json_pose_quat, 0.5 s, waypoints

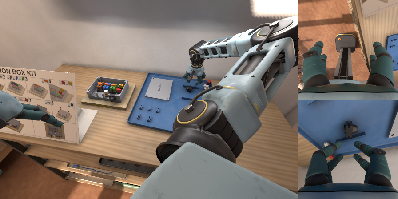R 193 -748 72, -1 -34 -94, 100 -3 0, 26, tips 18 -21 131, 19 21 131, -19 21 131, -19 -21 131. L 408 -53 266, 0 0 -100, 0 -100 0, 112, tips 19 66 131, 19 -66 131, -19 -66 131, -19 66 131. Base. Head -59 45. Camera 94 -73 543, 36 -60 -71, -86 -51 0
{"right": {"position": [0.193, -0.748, 0.072], "rotation": [0.119, 0.706, 0.687, -0.124], "gripper": 0.026, "thumb": [0.018, -0.021, 0.131], "index": [0.019, 0.021, 0.131], "middle": [-0.019, 0.021, 0.131], "ring": [-0.019, -0.021, 0.131]}, "left": {"position": [0.408, -0.053, 0.266], "rotation": [0.001, -1.000, 0.000, 0.001], "gripper": 0.112, "thumb": [0.019, 0.066, 0.131], "index": [0.019, -0.066, 0.131], "middle": [-0.019, -0.066, 0.131], "ring": [-0.019, 0.066, 0.131]}, "base": [0.000, 0.000, 0.000], "head": [-1.031, 0.786]}

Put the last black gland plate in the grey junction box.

{"right": {"position": [0.195, -0.746, 0.042], "rotation": [0.123, 0.705, 0.687, -0.125], "gripper": 0.027, "index": [0.019, 0.022, 0.131]}}
